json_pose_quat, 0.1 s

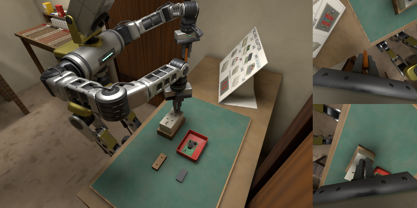R 442 -6 103, 0 0 -100, 84 54 0, 6. L 399 240 235, 0 1 -100, -79 -62 -1, 15. Base. Camera 618 -555 668, -33 65 -68, 91 41 -5
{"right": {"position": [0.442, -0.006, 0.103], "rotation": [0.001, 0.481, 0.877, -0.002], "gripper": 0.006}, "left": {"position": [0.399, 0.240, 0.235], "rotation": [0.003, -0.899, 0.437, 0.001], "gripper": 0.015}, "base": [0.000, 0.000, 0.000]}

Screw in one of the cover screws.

{"right": {"rotation": [0.001, 0.686, 0.728, -0.002], "gripper": 0.000}, "left": {"position": [0.399, 0.240, 0.236], "gripper": 0.000}}
